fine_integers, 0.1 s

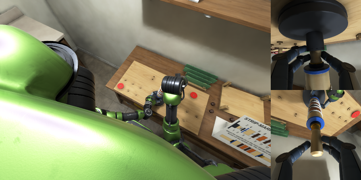R 463 -4 368, 44 29 -85, -56 83 0, 25, tips 0 -21 145, 12 21 146, -12 21 147. L 461 3 82, 80 -38 -47, 50 85 17, 25, tips 0 19 145, 12 -28 146, -12 -17 145. Base. Camera 84 31 931, 35 20 -91, 50 -87 0
46298,-386,36795,-7569,24828,2126,2528,0,-2143,14525,1152,2123,14644,-1151,2067,14651,46102,304,8249,6363,19574,-1530,2472,0,1921,14459,1152,-2804,14586,-1151,-1717,14537,0,0,0

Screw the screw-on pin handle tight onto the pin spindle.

46501,-537,36856,-15027,21796,4399,3211,0,-2430,14529,1151,2412,14644,-1152,2383,14661,46124,301,8289,6362,19553,-1492,987,0,-527,13408,1151,-594,13921,-1152,942,13161,-3,23,4
